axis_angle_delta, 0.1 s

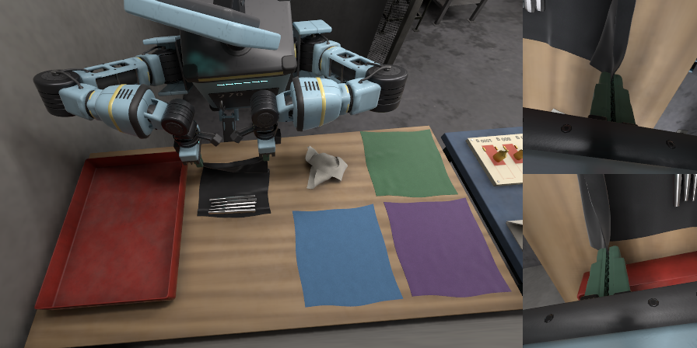R 407 -161 932, 0 0 -100, 100 -1 0, 2. L 405 56 931, 1 0 -100, -100 0 -1, 2. Base. Camera 862 28 1597, -51 1 -86, 8 100 -4

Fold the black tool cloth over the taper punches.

right position: -2.3 -0.2 -0.6; rotation: -0.04 1.00 0.01 0.2; gripper: 0.4
left position: -2.2 0.0 -0.8; rotation: 0.04 0.82 -0.57 0.2; gripper: 0.4
base: 0.0 0.0 0.0
